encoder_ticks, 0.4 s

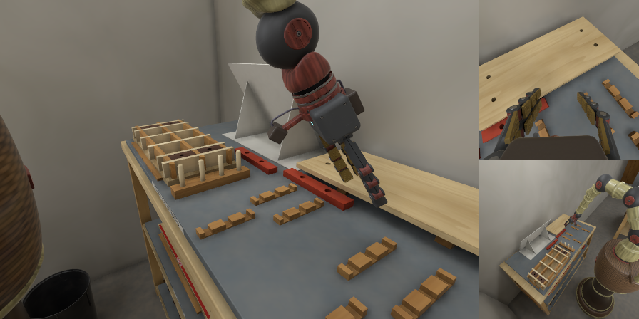R joints 36 37 38 80 -3 -7 8, 617 -429 103, 43 -31 -85, -65 -75 -6, 81. Torso joints 411. Base. Camera 184 -571 321, 64 67 -38, 71 -70 -3
2462,2467,2486,2954,2018,1965,2142,81,411,0,0,2048

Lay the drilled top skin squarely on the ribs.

2466,2453,2532,2970,2032,1826,1947,81,411,0,0,2048
